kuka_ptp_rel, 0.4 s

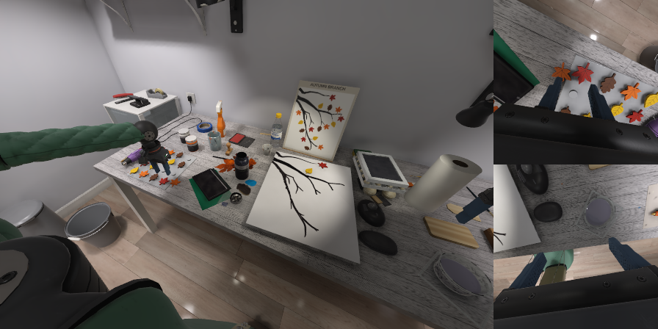R joints 125 83 -117 133 98 -93 49, 523 -422 1041, 0 0 -100, 0 -100 0, 110. L joints 79 92 -94 117 84 -77 -148, 545 606 847, 0 0 -100, -11 99 0, 47. Torso joints 630. Base. Head 21 41. Camera 136 31 1398, 71 27 -66, 35 -93 0

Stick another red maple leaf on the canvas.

L: PTP_REL {A1 -1.45, A2 1.46, A3 -0.70, A4 -0.64, A5 -0.28, A6 2.15, A7 -9.40}
